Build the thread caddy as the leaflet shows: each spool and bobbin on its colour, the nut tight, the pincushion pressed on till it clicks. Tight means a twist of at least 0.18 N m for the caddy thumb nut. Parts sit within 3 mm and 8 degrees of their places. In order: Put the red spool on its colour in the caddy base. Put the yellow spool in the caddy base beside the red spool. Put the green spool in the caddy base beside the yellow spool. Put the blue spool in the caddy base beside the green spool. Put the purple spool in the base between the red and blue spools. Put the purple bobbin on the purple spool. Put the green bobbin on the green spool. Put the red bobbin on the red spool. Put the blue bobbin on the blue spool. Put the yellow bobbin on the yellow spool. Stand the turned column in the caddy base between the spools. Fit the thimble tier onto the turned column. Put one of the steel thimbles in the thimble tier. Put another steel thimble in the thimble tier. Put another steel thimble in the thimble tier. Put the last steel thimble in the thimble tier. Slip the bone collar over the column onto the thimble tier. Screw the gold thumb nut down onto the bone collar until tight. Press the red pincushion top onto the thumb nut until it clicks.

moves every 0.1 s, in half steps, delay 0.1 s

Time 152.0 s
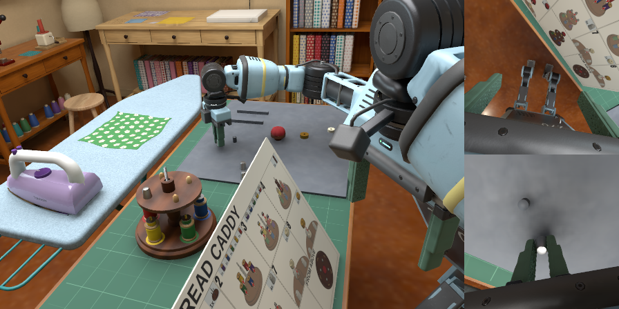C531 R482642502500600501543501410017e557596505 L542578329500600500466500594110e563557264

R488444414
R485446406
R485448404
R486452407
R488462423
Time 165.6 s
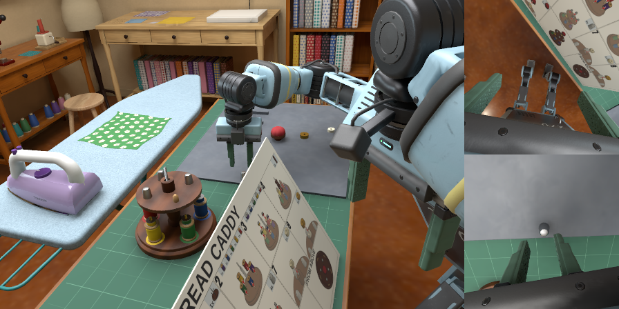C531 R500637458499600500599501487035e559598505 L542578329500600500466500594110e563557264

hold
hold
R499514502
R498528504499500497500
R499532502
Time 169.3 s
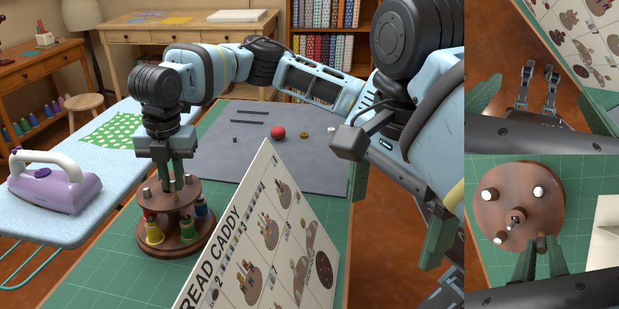C531 R464611402500600500599500487017e513566461 L542578329500600500466500594110e563557264

R500510500
R500520500498498499500
R497520501
R497516501500500500500
R500514500
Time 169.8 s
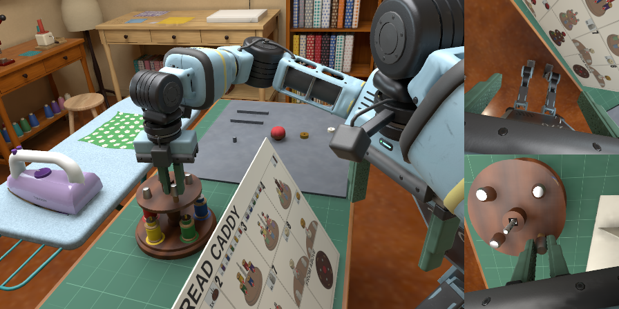C531 R464615402500600500599500487017e513567462 L542578329500600500466500594110e563557264

R500516500
R500516500
R500514500
R500508500
hold
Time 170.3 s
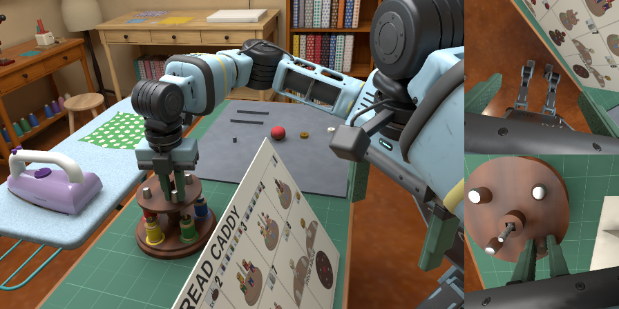C531 R464619402500600500599500487017e513568462 L541578329500600500466500594110e563557264

hold
R501500498500500500514
hold
R500500500
hold
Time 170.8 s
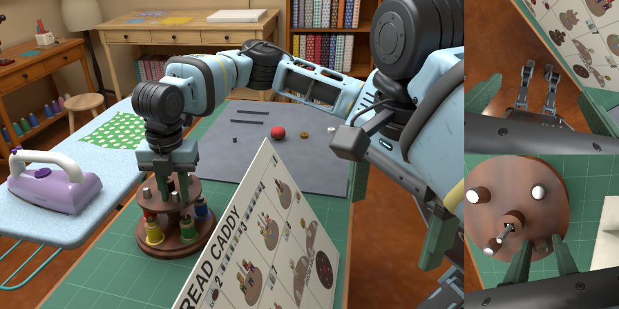C531 R464619402500600500599500487031e513568462 L542578329500600500466500594110e563557264

hold
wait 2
R500482500501500498500
R504464502
R512458507
R524462519500500500508
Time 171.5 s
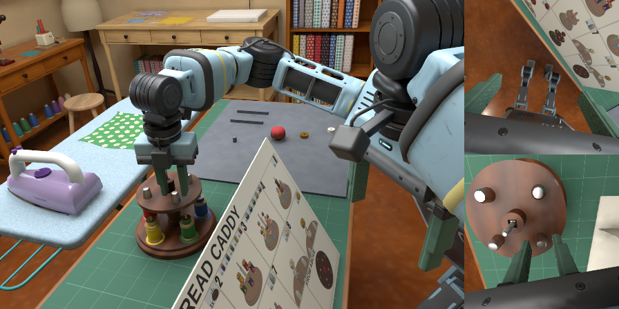C531 R465613403500600500599500487031e514566462 L541578329500600500466500594110e563557264

R548472541
R568482558e543510571
R579494570e551524582
R579504574e558532582
R578514576e562538578
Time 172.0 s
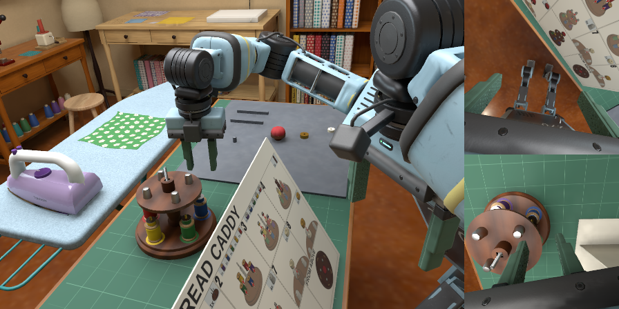C531 R483609418500600500599500487039e525570481 L542578329500600500466500594110e563557264

R577516578e567548576
R574520581
R571522582
R570526583
R567524580
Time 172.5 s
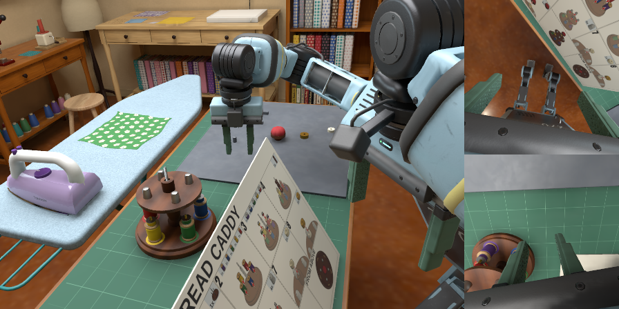C531 R502614440500600500599500487039e545585499 L542578329500600500466500594110e563557264

R555520564
R543514547
R535512539
R535510539e548524515
R547514551e575514518
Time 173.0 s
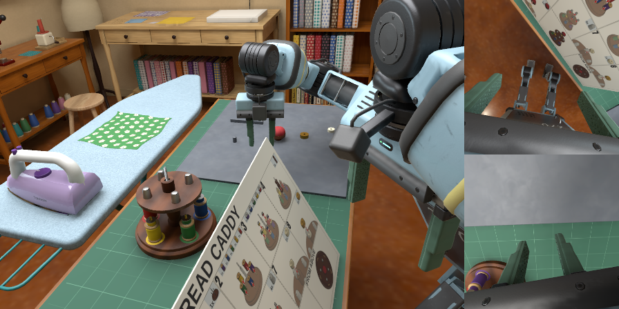C531 R514618454500600500599500487039e561597505 L541578329500600500466500594110e563557264

R564518568e610516522
R573518578e625520514
R576516580e628518502
R575518579e633506491
R573520578e640486481 Le501500498
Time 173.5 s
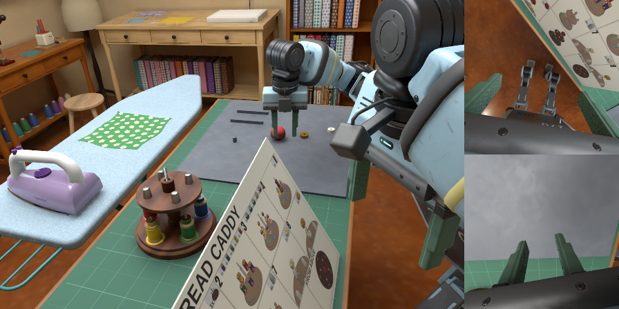C531 R533623475500600499599500487039e594601508 L542578329500600500466500594110e563557264

R573518578e634470469
R575516579e620484461
R575518579e600504457
R573522578e593492452
R573524578e585490450
